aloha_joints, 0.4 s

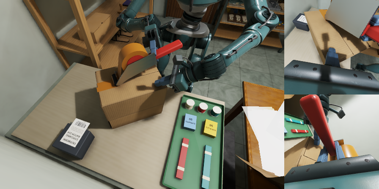R joints 36 29 -46 116 -5 -49 -24, 572 -61 323, 93 36 -11, 20 -24 95, 23. L joints 80 13 -83 45 126 -60 -68, 630 -21 246, 7 -78 -62, -100 -9 -1, 0. Torso joints 470. Base. Camera 1000 55 682, -54 -22 -81, -36 93 -1
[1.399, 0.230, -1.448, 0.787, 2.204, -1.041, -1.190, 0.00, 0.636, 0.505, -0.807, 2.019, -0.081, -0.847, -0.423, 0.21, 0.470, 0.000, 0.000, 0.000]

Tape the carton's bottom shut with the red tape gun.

[1.391, 0.214, -1.462, 0.760, 2.193, -1.048, -1.193, 0.00, 0.627, 0.471, -0.820, 2.034, -0.099, -0.887, -0.411, 0.00, 0.470, 0.000, 0.000, 0.000]
